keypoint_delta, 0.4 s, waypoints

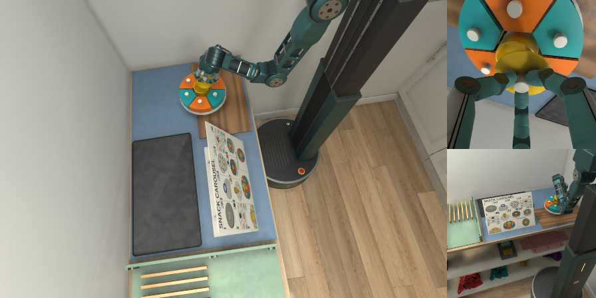R -144 938 727, -31 95 3, -4 1 -100, 15, tips 0 -15 152, 13 8 152, -14 8 152. Base. Camera 1117, -6 93 37, 100 6 0

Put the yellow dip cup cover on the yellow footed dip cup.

R473531510497499488497499517t500507497i490494495m510494495 B500500500
